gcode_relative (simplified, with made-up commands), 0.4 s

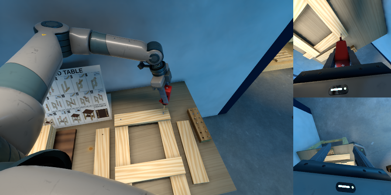R 470 -401 370, 0 0 -100, -98 -21 0, 94. L 575 67 219, -1 -31 -95, 100 0 -1, 42. Base. Head 19 53. Camera 127 22 801, 57 20 -80, 32 -95 0

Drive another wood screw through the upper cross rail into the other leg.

T1 G91 G1 X-0.3 Y0.1 Z0.2
T2 G91 G1 X-0.2 Y-0.2 Z-2.1 A0.0 B0.0 C0.0 S31.6
